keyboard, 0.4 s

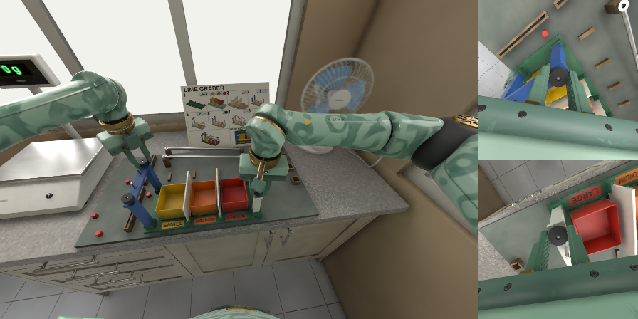R 55 378 265, -1 100 0, -100 -1 3, 26. L -298 346 349, 1 100 0, 66 -1 75, 26. Base. Camera 533, 0 70 72, 100 0 0

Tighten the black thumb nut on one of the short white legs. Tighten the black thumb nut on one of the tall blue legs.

R> r1 w1 e48 x26 L> r1 i1 e48 x26
